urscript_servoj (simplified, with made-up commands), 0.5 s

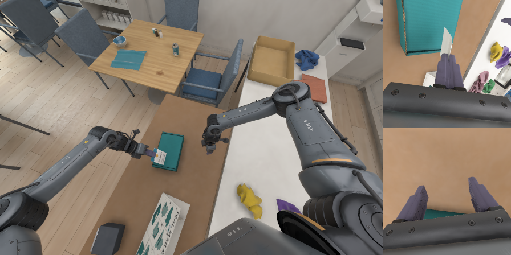R joints 76 39 -121 102 -52 -18 75, 381 -218 132, 0 0 -100, -96 27 0, 75. L joints 73 31 -101 76 -61 25 -80, 456 104 213, -33 -47 -82, -48 -67 57, 0. Torso joints 608. Base. Camera 215 -26 938, 38 -18 -91, -42 -91 0
right: servoj([1.3332, 0.6749, -2.1170, 1.7783, -0.9130, -0.3144, 1.3165])
right: rq_move(53)
left: servoj([1.2673, 0.5327, -1.7568, 1.3192, -1.0665, 0.4325, -1.3942])
left: rq_move(254)
set_torso([0.608])
set_base([0.000, 0.000, 0.0000])

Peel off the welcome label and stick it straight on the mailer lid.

right: servoj([1.3331, 0.6749, -2.1167, 1.7781, -0.9122, -0.3140, 1.3161])
left: servoj([1.2372, 0.3469, -1.7777, 1.1842, -1.0050, 0.4189, -1.3371])
left: rq_move(255)
set_base([0.000, 0.000, -0.0002])
